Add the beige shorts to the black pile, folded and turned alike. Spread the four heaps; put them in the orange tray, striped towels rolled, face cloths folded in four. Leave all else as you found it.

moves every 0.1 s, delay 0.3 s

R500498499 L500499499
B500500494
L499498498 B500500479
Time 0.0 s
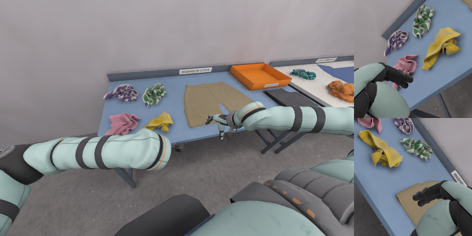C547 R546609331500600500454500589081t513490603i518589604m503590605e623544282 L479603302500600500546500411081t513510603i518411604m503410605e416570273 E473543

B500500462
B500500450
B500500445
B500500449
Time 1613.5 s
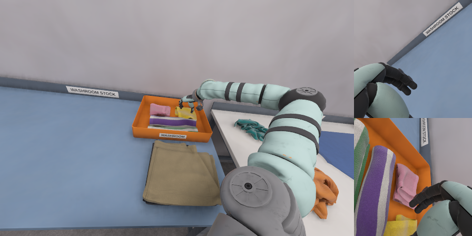C537 R526592393516595526415500553055t513505605i517573605m504573606e590531320 L396579260485597521556526421054t513494604i518427605m503427605e390534162 E454529

R498506520499489500500
R498509524499487500500
R498509524500487500500
R498508523500487500500
R498507522500488500500
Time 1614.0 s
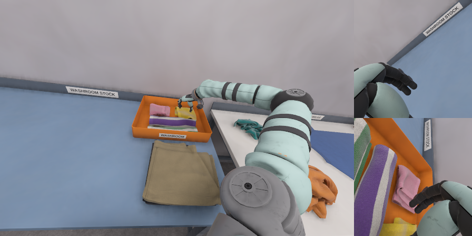C537 R525594399513596526410500544055t513505605i517573605m504573606e588534324 L396579260485597521556526421054t513494604i518427605m503427605e390534163 E454529

R499512517500489500500
R499517513500490500500
R499519512500490500500
R498519512499490500500
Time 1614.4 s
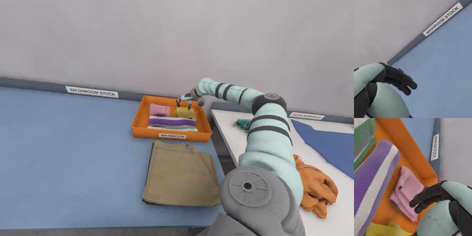C537 R524599410507596527403500525055t513505605i517573605m504573606e581542331 L396579260485597521556526421054t513494604i518427605m503427605e390534162 E454529

R499519512499491500500
R499517510500492500500
R499510505500495500500
R500502500
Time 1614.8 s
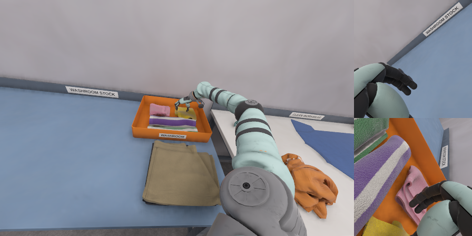C537 R523608416503596526400500510055t513505605i517573605m504573606e572552337 L396579260485597521556526421054t513494604i518427605m503427605e390534162 E454529

hold
hold
hold
hold
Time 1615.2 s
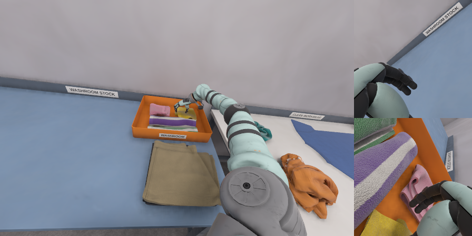C537 R523612418501597526400500504055t513505605i517573605m504573606e565558339 L396579260485597521556526421054t513494604i518427605m503427605e390534162 E454529

R499499499
R498499498
hold
hold
